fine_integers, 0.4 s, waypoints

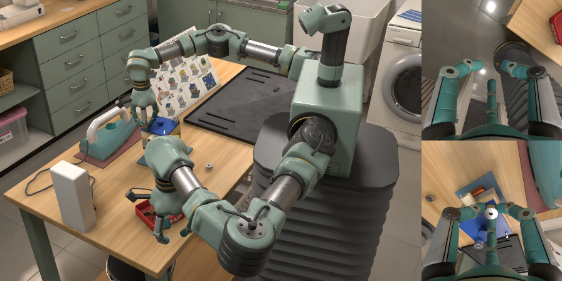R 636 -129 157, 0 0 -100, 39 -92 0, 20, tips 0 -20 146, 15 9 147, -14 8 146. L 336 403 225, 0 0 -100, 71 -70 0, 37, tips 0 27 146, 23 -13 146, -23 -13 146. Base. Camera 14 1153 1060, 23 -79 -57, -96 -28 0
63619,-12947,15672,-30783,-6188,31,1980,0,-2036,14605,1509,887,14678,-1390,761,14614,33551,40256,22519,-28947,-12163,-6,3744,0,2685,14621,2298,-1312,14625,-2330,-1333,14646,0,0,0

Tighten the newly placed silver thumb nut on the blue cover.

63724,-12890,15728,-29219,11525,16,465,0,-836,14105,-291,-113,13678,110,-139,13714,33600,40288,22481,-28934,-12157,-4,3742,0,2630,14622,2303,-1322,14620,-2325,-1272,14639,2,-9,6
